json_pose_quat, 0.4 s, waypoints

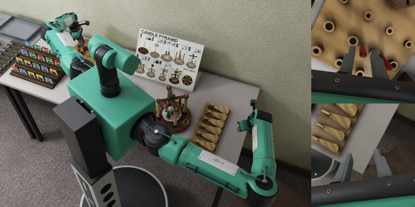R 526 -380 215, 21 35 -91, 85 -52 0, 40. L 420 853 78, 14 -15 -98, -70 -71 0, 29. Base. Camera -389 -718 1473, 44 46 -77, 72 -70 -1
{"right": {"position": [0.526, -0.380, 0.215], "rotation": [0.104, -0.853, -0.477, -0.183], "gripper": 0.040}, "left": {"position": [0.420, 0.853, 0.078], "rotation": [0.041, 0.921, -0.376, 0.094], "gripper": 0.029}, "base": [0.000, 0.000, 0.000]}

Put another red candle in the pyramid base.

{"left": {"position": [0.421, 0.853, 0.064], "rotation": [0.040, 0.921, -0.376, 0.094]}}
